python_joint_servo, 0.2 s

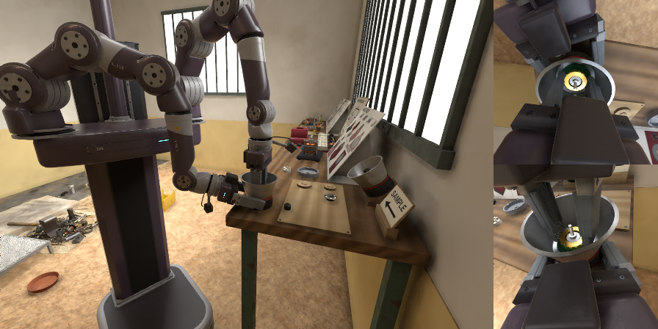R joints -57 57 41 80 1 -69 0, 358 262 22, 53 78 -33, 83 -56 0, 84. L joints 14 23 35 109 0 13 -166, 360 265 54, 0 0 -100, -48 88 0, 42. Torso joints 713. Base. Camera 808 -161 332, -73 61 -31, 64 77 0
right.servo_j([-0.992, 0.993, 0.717, 1.401, 0.012, -1.204, -0.004])
right.gripper.move(0.084)
left.servo_j([0.248, 0.404, 0.618, 1.900, 0.008, 0.223, -2.894])
left.gripper.move(0.042)
torso.move(0.713)
base.move(0.000, 0.000, 0.000)

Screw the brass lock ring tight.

right.servo_j([-0.992, 0.992, 0.718, 1.402, 0.009, -1.203, -0.004])
right.gripper.move(0.074)
left.servo_j([0.248, 0.405, 0.617, 1.898, 0.012, 0.225, -2.881])
left.gripper.move(0.056)
